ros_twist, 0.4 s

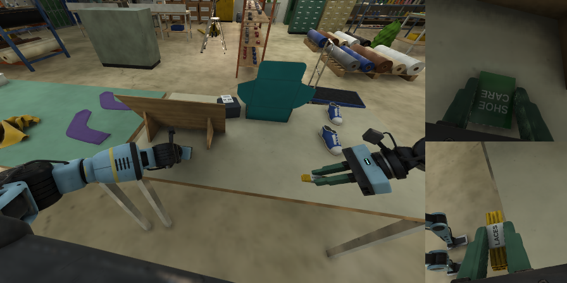R 462 -232 172, 3 74 -67, 100 -4 0, 19. L 627 227 16, 74 -1 -68, -1 -100 0, 44. Base. Camera 179 15 545, 70 13 -71, 18 -98 0

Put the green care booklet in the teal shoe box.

right_twist: {linear: {x: 0.000, y: 0.000, z: 0.000}, angular: {x: 0.00, y: 0.00, z: 0.00}}
right_gripper: {position: 0.000}
left_twist: {linear: {x: -0.034, y: -0.024, z: 0.119}, angular: {x: 0.02, y: 0.05, z: -0.29}}
left_gripper: {position: 0.034}
cmd_vel: {linear: {x: 0.000, y: 0.000}, angular: {z: 0.000}}
